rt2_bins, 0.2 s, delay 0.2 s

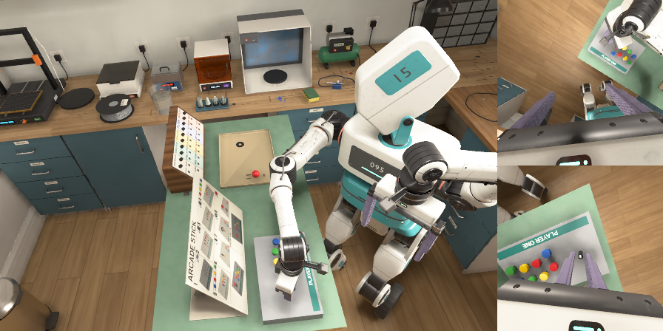R 567 4 907, 1 0 -100, 94 35 0, 26. L 404 176 1224, 0 0 -100, 0 -100 0, 128. Base. Camera 924 288 1951, -45 -53 -72, -71 70 -7

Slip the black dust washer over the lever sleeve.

0 111 100 143 129 128 122 152 128 128 128 128 128 128 0 128 128 128
